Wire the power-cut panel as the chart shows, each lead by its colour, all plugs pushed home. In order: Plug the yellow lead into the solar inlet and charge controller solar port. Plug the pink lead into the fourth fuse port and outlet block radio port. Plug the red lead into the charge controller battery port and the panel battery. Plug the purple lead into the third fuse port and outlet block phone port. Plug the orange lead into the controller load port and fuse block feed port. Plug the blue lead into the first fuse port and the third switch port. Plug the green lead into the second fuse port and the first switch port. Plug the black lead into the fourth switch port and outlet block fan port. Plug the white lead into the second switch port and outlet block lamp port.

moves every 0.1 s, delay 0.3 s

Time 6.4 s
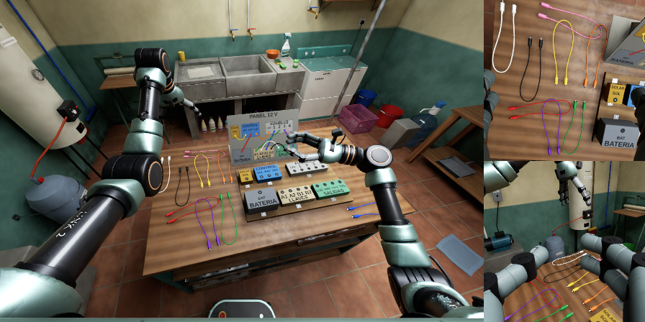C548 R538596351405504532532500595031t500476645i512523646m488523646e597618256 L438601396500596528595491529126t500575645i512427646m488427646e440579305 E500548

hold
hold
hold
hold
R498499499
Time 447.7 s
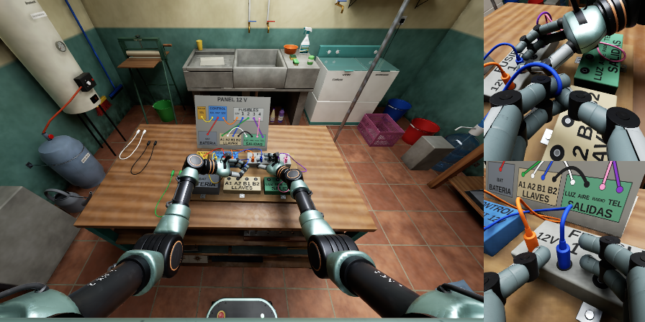C548 R525666400455535582588501548026t500478645i512521646m488522646e554619275 L503652372585543529527510404000t500499642i512497646m488500645e447618276 E500548

Rt500504500
Rt500502501i500497501m500497501
Rt500503501i500496501m500496501
Rt500504500i500495500m500496500
Rt500502500i500494500m500495500
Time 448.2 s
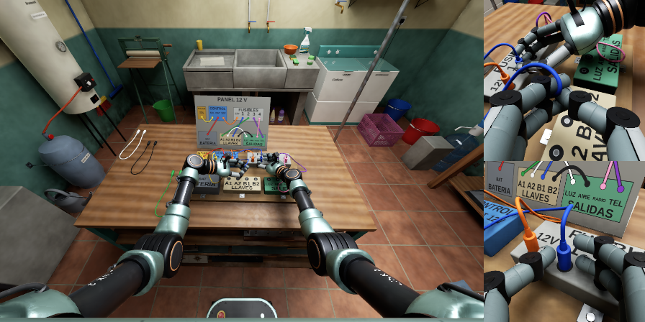C548 R525666400455535582588501548016t500484645i512516647m488518646e554618276 L503652372585543529527510404000t500499642i512497646m488500645e447618276 E500548

Rt500499500i500494500m500494500
Ri500494500m500495500
Rt500501500i500499500m500499500
Rt500507498i500497498m500498498
Rt500512496i500495497m500495497
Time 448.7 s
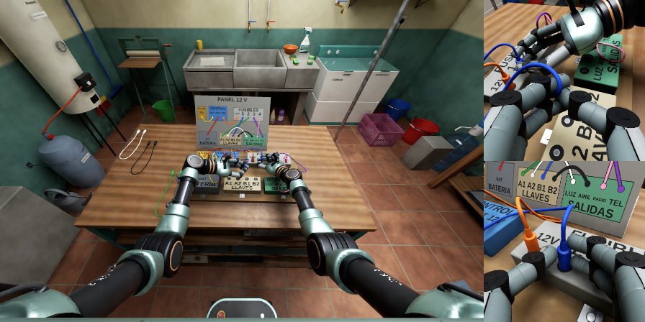C548 R525666400455535582588501548010t500484646i512510647m488512647e554618276 L503652372585543529527510404000t500499642i512497646m488500645e448618276 E500548

Rt500513495i500493496m500493497
Rt500511495
Rt500509496i500493497
Rt500507497i500494498m500494498
hold
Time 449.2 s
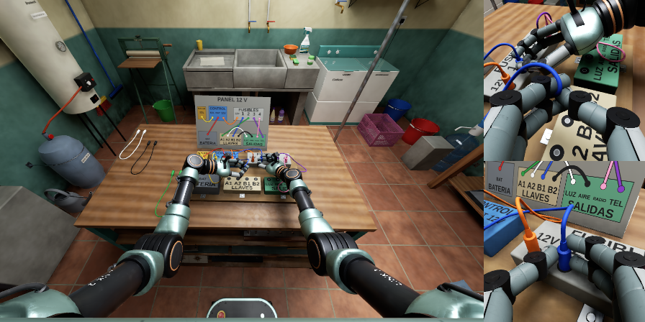C548 R525666400455535582588501548007t500487645i512509646m488512646e554618276 L503652372585543529527510404000t500499642i512497646m488500645e448618276 E500548

hold
Rt500511496i500492497m500492497
Rt500513495i500490496m500490497
Rt500513494m500490496
Rt500513494
Ri500490496
hold
Rt500515494i500488495m500489496
Rt500516493m500488495
hold
R500497499i500487494
hold
R500496499
R500495499
R500494499t500518491i500486493m500486494
R500493499t500520489i500484492m500484493
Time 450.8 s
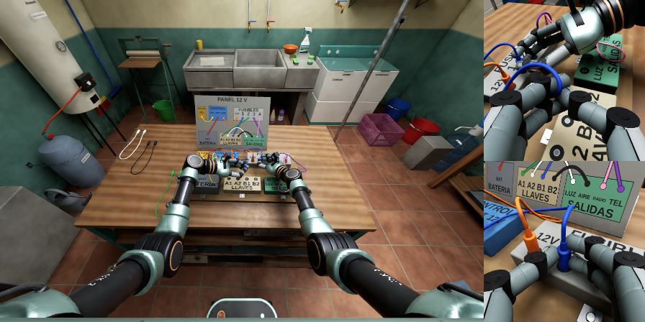C548 R525666400455536582588501548006t500487645i512509646m488511646e554618276 L503652372585543529527510404000t500499642i512497646m488500645e448618276 E500548

R500492499t500522488i500482491m500483492
hold
R500492499
R500492498
R500492498
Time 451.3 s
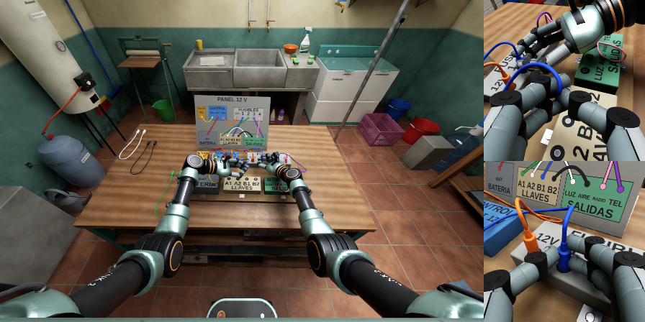C548 R525665399455536582588501548005t500488645i512509646m488511646e554619275 L503652372585543529527510404000t500499642i512497646m488500645e447619275 E500548

R499498497t500519491i500484493m500486494
R500496498t500515493i500487494m500489495
R500493498
R500488498
R499483498
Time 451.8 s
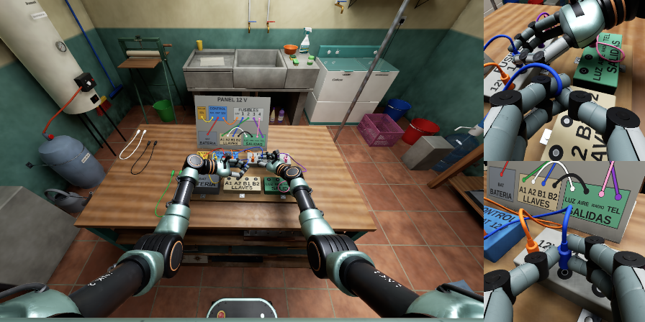C548 R525662400455535582588501548004t500488645i512509646m488510646e554619275 L503652372585543529527510404000t500499642i512497646m488500645e447619276 E500548

R500482498
R500482498
R500488499
hold
hold
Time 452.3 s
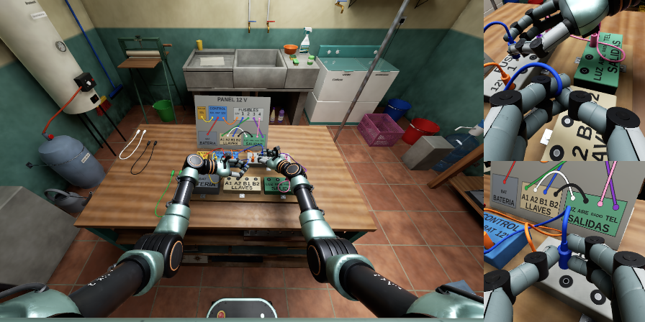C548 R525656400455535582588501548005t500487645i512509647m488510646e553620273 L503652372585543529527510404000t500499642i512497646m488500645e447618276 E500548

R500482501500496502500 L500494499
R501464503500491504500 L500489499
R501448504499487504500t500517492m500488495 L500484499500501499500
R499441501499484504500t500515493m500489495 L499482499
R497435498499483504500t500517492m500488495 L497480500501501499500
